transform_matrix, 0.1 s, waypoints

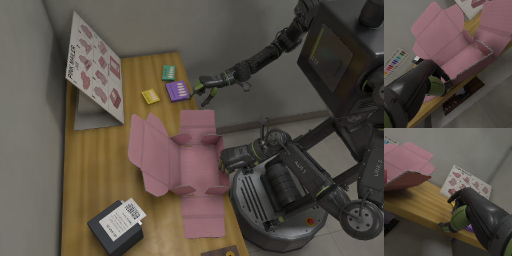R 435 -222 804, 63 20 -75, 77 -3 64, 41, tips 15 8 125, 15 85 125, 6 43 74, -10 40 66, -22 40 59. L 421 118 806, 19 -3 -98, -97 18 -19, 0, tips 15 -41 124, 17 -52 125, 6 -46 63, -10 -42 56, -22 -42 51. Base. Camera 688 620 1680, -17 -62 -77, -97 23 4
right matrix: -0.108 0.767 0.633 0.435 0.979 -0.027 0.200 -0.222 0.171 0.641 -0.748 0.804; gripper: 0.041; thumb: 0.015 0.008 0.125; index: 0.015 0.085 0.125; middle: 0.006 0.043 0.074; ring: -0.010 0.040 0.066; little: -0.022 0.040 0.059
left matrix: -0.177 -0.966 0.188 0.421 -0.984 0.176 -0.025 0.118 -0.009 -0.189 -0.982 0.806; gripper: 0.000; thumb: 0.015 -0.041 0.124; index: 0.017 -0.052 0.125; middle: 0.006 -0.046 0.063; ring: -0.010 -0.042 0.056; little: -0.022 -0.042 0.051
base: 0.000 0.000 0.000

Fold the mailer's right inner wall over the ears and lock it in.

right matrix: -0.104 0.768 0.632 0.434 0.980 -0.029 0.196 -0.222 0.169 0.640 -0.750 0.803; gripper: 0.042; little: -0.021 0.040 0.059
left matrix: -0.135 -0.978 0.162 0.421 -0.991 0.135 -0.009 0.094 -0.013 -0.162 -0.987 0.806; thumb: 0.019 -0.072 0.106; index: 0.023 -0.021 0.107; middle: 0.006 -0.045 0.063; ring: -0.011 -0.042 0.057
